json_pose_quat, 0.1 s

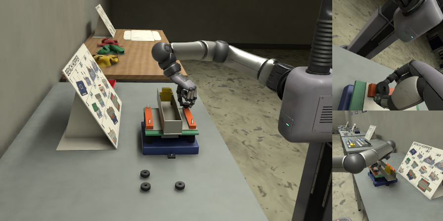R 411 -174 112, -1 0 -100, -84 55 0, 11, tips 12 23 104, 12 55 105, 5 38 53, -9 36 47. Base. Camera 617 876 522, -12 -92 -38, -99 11 4
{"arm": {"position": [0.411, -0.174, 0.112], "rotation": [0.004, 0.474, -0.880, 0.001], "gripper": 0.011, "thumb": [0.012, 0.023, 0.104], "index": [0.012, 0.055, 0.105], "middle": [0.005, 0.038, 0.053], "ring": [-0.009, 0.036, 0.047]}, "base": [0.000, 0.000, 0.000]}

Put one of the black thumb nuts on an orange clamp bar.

{"arm": {"position": [0.411, -0.174, 0.111], "rotation": [0.001, 0.318, -0.948, 0.003], "gripper": 0.000, "thumb": [0.016, 0.050, 0.094], "index": [0.017, 0.031, 0.095], "ring": [-0.009, 0.035, 0.047]}}
